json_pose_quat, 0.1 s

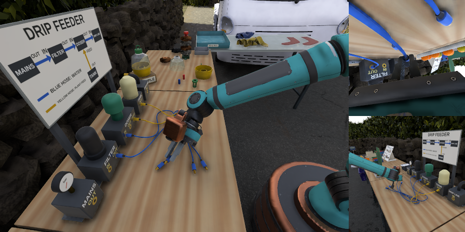R 795 -46 837, 52 63 -57, -77 64 0, 13. Camera 760 291 1308, 3 -77 -64, -100 -1 -4
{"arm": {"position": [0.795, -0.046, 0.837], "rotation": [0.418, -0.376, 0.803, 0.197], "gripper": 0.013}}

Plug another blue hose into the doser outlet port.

{"arm": {"position": [0.813, -0.072, 0.865], "rotation": [0.436, -0.290, 0.838, 0.152], "gripper": 0.000}}
